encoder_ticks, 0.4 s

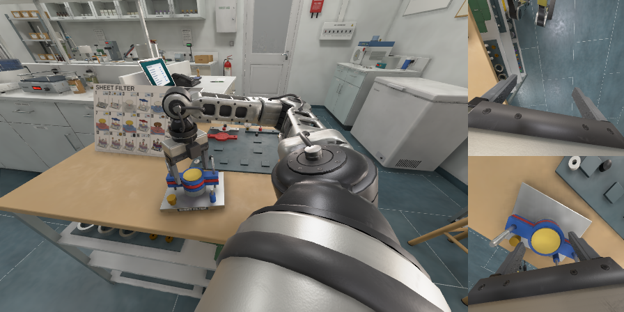R joints 67 76 -59 119 -91 100 59, 362 -332 893, 0 0 -100, -30 -95 0, 86. L joints 137 40 -100 82 124 -115 47, 406 224 1171, 0 0 -100, 0 100 0, 110. Torso joints 324. Base. Head -62 36. Camera 81 -77 1213, 38 -71 -59, -88 -47 0
2808,2912,1375,3404,1015,3182,2720,86,3601,2505,915,2983,3455,743,2579,110,324,0,0,2048,1342,2458

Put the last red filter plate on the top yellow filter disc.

2820,2925,1388,3390,1020,3192,2702,86,3601,2505,915,2984,3456,743,2579,110,324,0,0,2048,1343,2458
